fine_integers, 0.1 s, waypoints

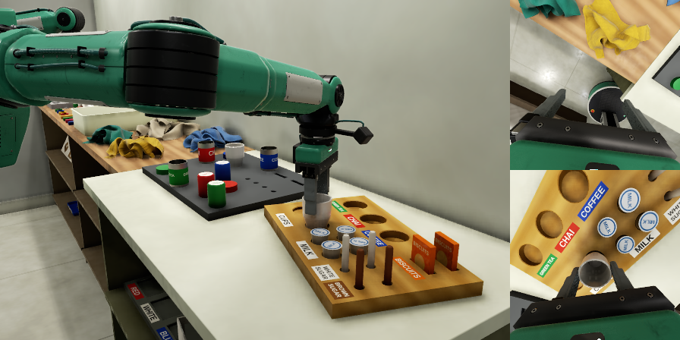R 445 -629 71, 1 0 -100, -98 -19 0, 57. L 517 287 241, 0 0 -100, 0 -100 0, 110. Base. Camera -272 -1045 378, 75 60 -28, 62 -79 -2
44499,-62915,7111,-24176,20013,-63,5728,51681,28672,24112,-31412,-1,35,11000,0,0,0

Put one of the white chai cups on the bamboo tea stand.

44499,-62915,7111,-24240,19953,-107,6727,51678,28734,24094,-31420,-2,20,11000,-30,-26,2
